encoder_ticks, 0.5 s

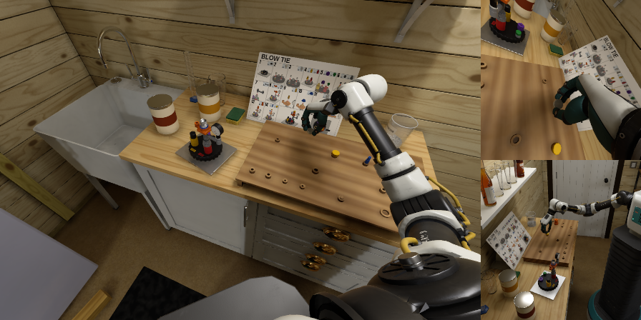R joints 21 52 97 57 -78 -5, 505 -464 1073, 1 1 -100, 98 20 1, 17, tips 15 31 124, 24 63 125, 6 63 125, -10 42 56, -22 42 51. Torso joints 447. Base. Head -21 48. Camera 65 -35 1548, 62 -24 -75, -36 -93 0
2287,2635,3153,2700,1165,1993,17,15,31,124,24,63,125,6,63,125,-10,42,56,-22,42,51,447,0,0,2048,1809,2595

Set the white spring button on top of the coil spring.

2479,2387,3113,2591,956,1814,2,16,42,121,23,58,124,6,57,123,-10,42,57,-21,41,51,447,0,0,2048,1809,2595
